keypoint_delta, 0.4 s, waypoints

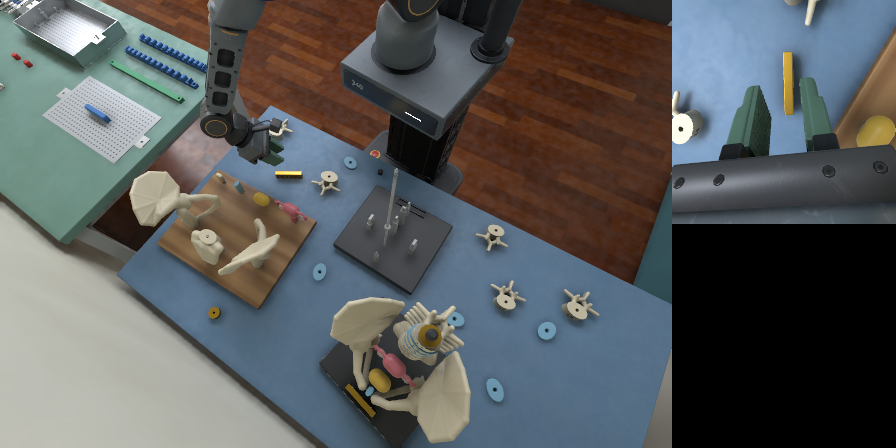R -219 752 545, 55 84 2, 7 -3 -100, 28. Base. Camera 868, -7 91 41, 100 7 0

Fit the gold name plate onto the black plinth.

R495559509512494490501497490
